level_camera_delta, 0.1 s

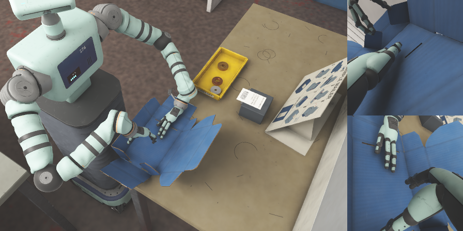R -128 1084 614, -14 99 -3, 97 14 22, 81, tips 13 -10 103, 18 89 104, 3 90 105. L -23 1199 748, -21 95 -23, 41 30 86, 26, tips 46 -87 62, 23 -121 81, 4 -130 84. Base. Camera 2063, 0 83 56, 100 0 0

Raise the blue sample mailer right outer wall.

R500538499500500499500t500500500i500500500m500500500 L499511504507500498485t500500500i500502502m499532523 B500500500
